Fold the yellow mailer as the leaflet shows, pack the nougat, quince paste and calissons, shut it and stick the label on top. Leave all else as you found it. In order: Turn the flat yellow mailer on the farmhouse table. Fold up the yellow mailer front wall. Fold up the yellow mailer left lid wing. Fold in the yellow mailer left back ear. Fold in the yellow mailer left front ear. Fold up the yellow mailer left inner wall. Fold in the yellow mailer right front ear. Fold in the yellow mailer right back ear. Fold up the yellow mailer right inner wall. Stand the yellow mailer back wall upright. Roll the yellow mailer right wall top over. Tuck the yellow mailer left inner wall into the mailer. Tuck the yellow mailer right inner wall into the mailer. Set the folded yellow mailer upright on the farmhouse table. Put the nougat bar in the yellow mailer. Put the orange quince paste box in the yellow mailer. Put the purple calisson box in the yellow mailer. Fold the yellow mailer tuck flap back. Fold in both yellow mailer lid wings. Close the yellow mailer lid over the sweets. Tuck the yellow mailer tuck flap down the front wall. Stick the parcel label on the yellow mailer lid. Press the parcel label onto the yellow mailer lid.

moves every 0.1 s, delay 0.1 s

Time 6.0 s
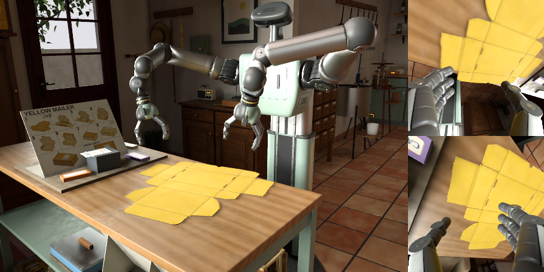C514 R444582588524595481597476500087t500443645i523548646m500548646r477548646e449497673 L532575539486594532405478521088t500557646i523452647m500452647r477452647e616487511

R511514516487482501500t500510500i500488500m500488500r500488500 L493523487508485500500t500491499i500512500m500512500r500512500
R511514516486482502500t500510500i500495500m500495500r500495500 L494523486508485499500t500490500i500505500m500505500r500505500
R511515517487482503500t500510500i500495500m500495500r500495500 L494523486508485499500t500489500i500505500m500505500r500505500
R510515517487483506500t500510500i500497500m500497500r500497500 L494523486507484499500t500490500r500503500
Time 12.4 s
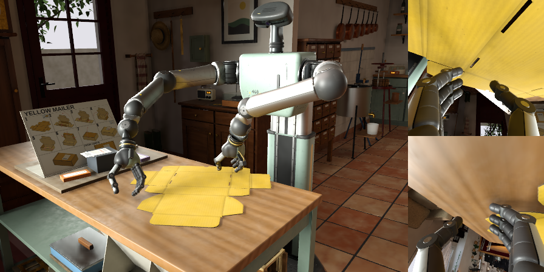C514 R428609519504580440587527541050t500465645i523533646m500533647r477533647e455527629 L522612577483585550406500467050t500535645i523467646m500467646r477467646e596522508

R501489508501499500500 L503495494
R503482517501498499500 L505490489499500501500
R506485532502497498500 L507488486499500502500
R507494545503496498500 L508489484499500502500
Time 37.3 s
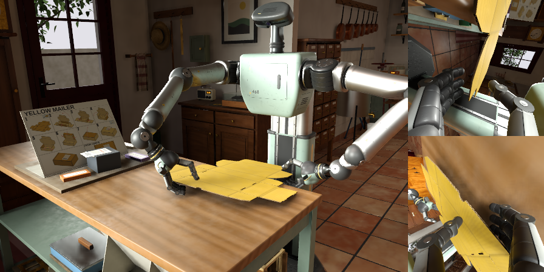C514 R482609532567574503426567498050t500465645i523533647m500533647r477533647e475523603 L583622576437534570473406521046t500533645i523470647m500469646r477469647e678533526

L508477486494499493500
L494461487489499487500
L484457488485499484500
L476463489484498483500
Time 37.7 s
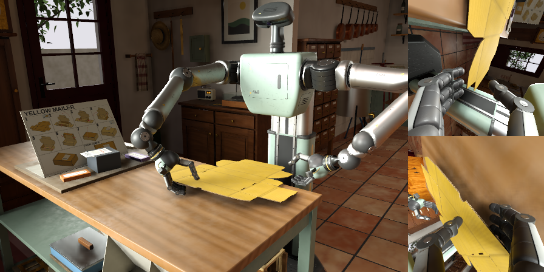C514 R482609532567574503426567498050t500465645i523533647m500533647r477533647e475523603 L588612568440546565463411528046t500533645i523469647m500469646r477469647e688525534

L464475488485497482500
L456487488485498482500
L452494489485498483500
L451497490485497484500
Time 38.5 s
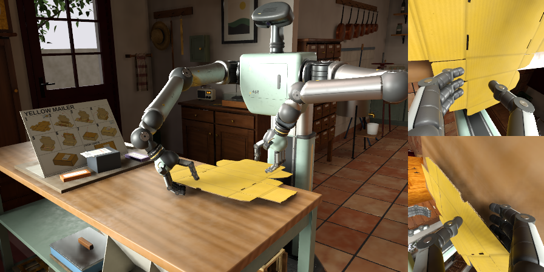C514 R482609532567574503426567498050t500465645i523533647m500533647r477533647e475523603 L554602556472592528427461556046t500533645i523469647m500469646r477469647e639523506

L453500492485497484500e398474506
L457504493486497485500e406471519
L465509494489498488500e426473524
L481518496493499493500e455481519
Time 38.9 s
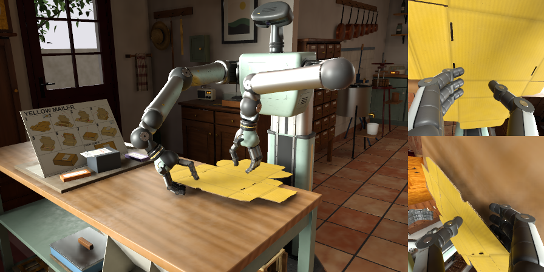C514 R482609532567574503426567498050t500465645i523533647m500533647r477533647e475522603 L533603552494600506419491559046t500533645i523469647m500469646r477469647e596512508

L495525499e478492511
L501526500e491505503
L501522500
L501519501
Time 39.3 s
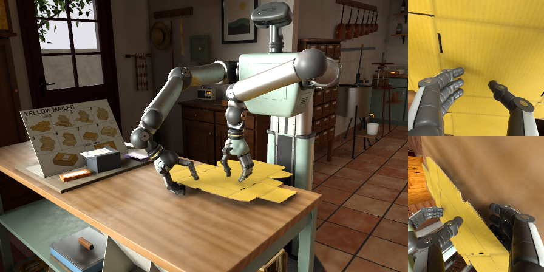C514 R482609532567574502426567498050t500465645i523533647m500533647r477533647e475522603 L528612550500600500419501558046t500533645i523469647m500469646r477469647e583508514

L502515501
L502510501
Li500498501
Rr500494500 Li500497501
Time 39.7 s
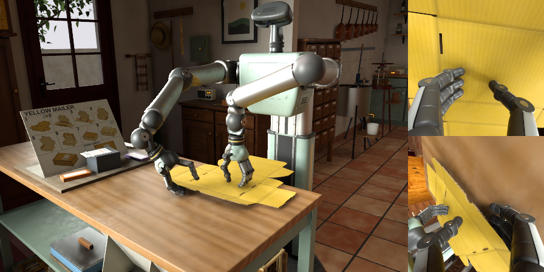C514 R482610532567574502426567497050t500465645i523533647m500533647r477537647e475523603 L528617551500600499419501558046t500533645i523471646m500470646r477469646e582510514

Lt500499501m500499501
R501498503r500493499
R503497511500501500500r500492499 L501509501i500496501
R504495518500505499500r500491499 L502511500r500500501
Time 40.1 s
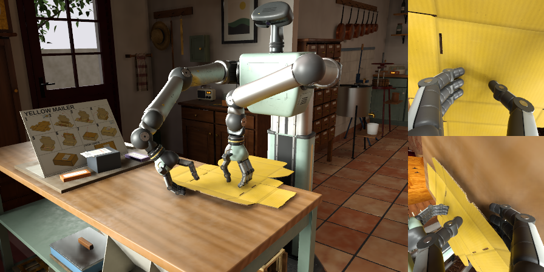C514 R482610533567574502426567497050t500465645i523533647m500533647r477537647e474523603 L528617551500600499419501558046t500533645i523471646m500469646r477469646e581511514

R506488518501511498500r500490499
R509481515501516498500r500489499 Li500495501
R512477514501519498500r500488499
R514477516501519498500 Li500494501
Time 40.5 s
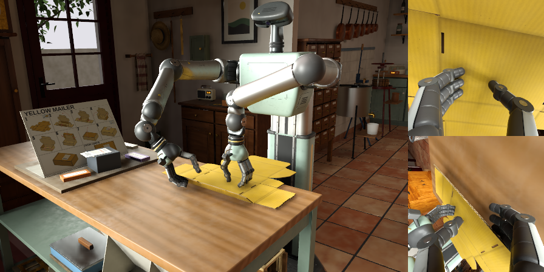C514 R484604539568573489428569509050t500465645i523533647m500533647r477537647e464514615 L528617551500600500419500559045t500533645i523471646m500470646r477468646e582511514

R518480521501517498500r500487498
R521485524501515498500r500486498 Li500494502m500498502r500501502
R521494526501513499500r500487498 Li500494502
R513496518501508499500r500491498 Li500494502r500502502
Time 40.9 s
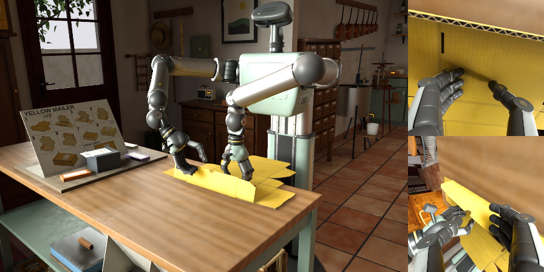C514 R491597547565571473434570526050t500465645i523533647m500533647r477530646e452509636 L528617551500600500419500559045t500532645i523470646m500470646r477468646e582511514

R491485495501498499500r500495499
R472474481501491499500r500501500 Li500494501
R468475495500491497500r500505501 Li500494501r500502501
R475482522498495494500r500509502 L502512498
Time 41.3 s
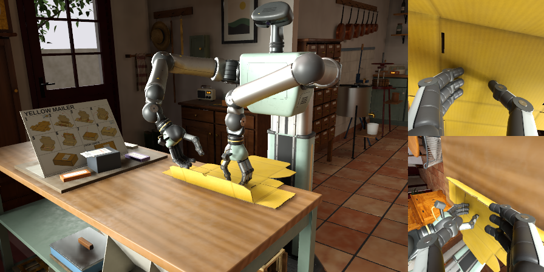C514 R485589546567570476434571523050t500465645i523533647m500533647r477524645e452506638 L528617551501600500419501559045t500532645i523469647m500470647r477469647e581511515

R485491549496501490500r500508502 Lm500497501
R494497563495504488500r500506501 L501508499t500500499m500496501
R499499567495505487500 L502496498
R501498566496505487500e493521577 L501485497503501504500
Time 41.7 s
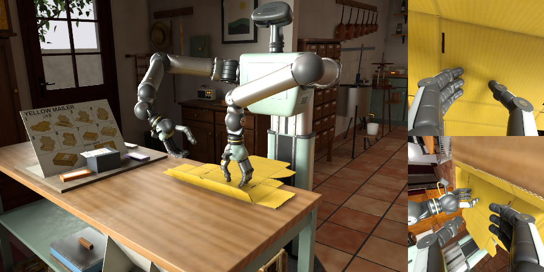C514 R480585568576558471445581519050t500465645i523533647m500533647r477532647e447507657 L528617551501600499419501558046t500532645i523467647m500469647r477469647e581511515

R502498566496505487500e501524574 L499481496508504510500i500501499m500500499r500501499
R504498566496505488500e509524570 L498485494513507514500i500504499m500502499r500499499
R506501564496504489500e515522562 L496490492516509517500i500505499r500499499
R510507560496503490500e517517553 L494493491517509518500
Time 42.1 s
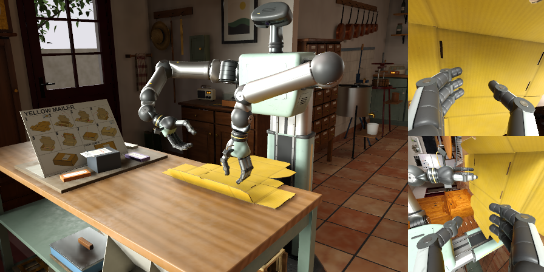C514 R481585597582541460463591517050t500465645i523533647m500533647r477533647e449517692 L526610549487598514424481563047t500533644i523467647m500468647r477470647e594510509

R518516555497503492500e520515545 L492494490518509519500
R527524549499501495500e516515535 L492494490518510519500
R535530542500500497500 L492494490518509519500
R539534536 L493496490518509518500
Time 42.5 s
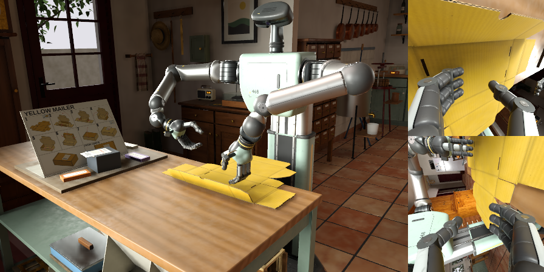C514 R491593620584531456473595514050t500465645i523533647m500533647r477533647e458524713 L522608546467584543444446562047t500533644i523469647m500469647r477469647e614518504

R539538531 L494498491516508517500
R538540523 L495502493512506514500
R534539505 L497508496507504508500
R528533493e488516476 L499513498504502503500
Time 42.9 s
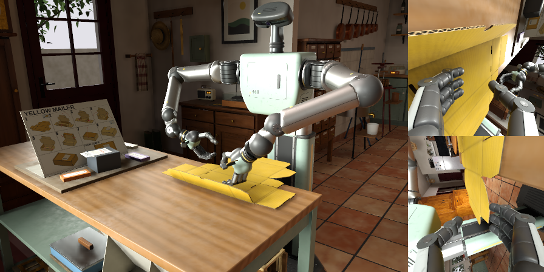C514 R508610630584530456474595514050t500465645i523533647m500533647r477533647e461527717 L519607543456564563464423553047t500533644i523469647m500469647r477469647e621527504

R515517493 L500515500
R505505499 L501514501
L502508501
hold
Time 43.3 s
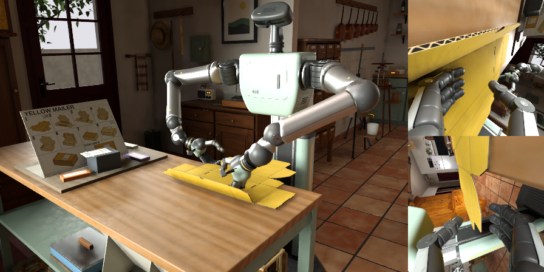C514 R513617628584530456473595514050t500465645i523533647m500533647r477533647e457532711 L518612543456562565466421552044t500533644i523471646m500471646r477472646e619531504

Li500497500m500497500r500496500
Lm500496500
Lr500495501
L502504502i500495501m500495501r500494501
R501500499 Lm500494501r500493501
R501500498 Li500495501m500494501r500493501
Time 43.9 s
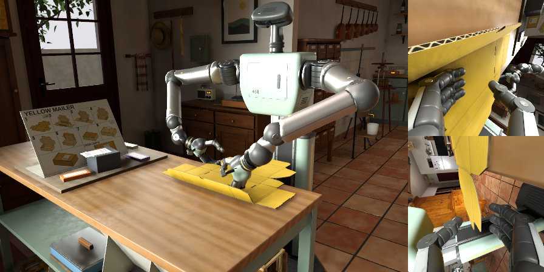C514 R513617628584531456473595514050t500465645i523533647m500533647r477533647e457532711 L518612543456563565465422552043t500533644i523471646m500472646r477472646e619531504

Li500495500m500494501r500493501
Li500495500m500494501r500492501
Li500495500m500494501
Li500497500m500496500r500495500
R510500498500502500500 L502507501t500497500i500503500m500503500r500502500
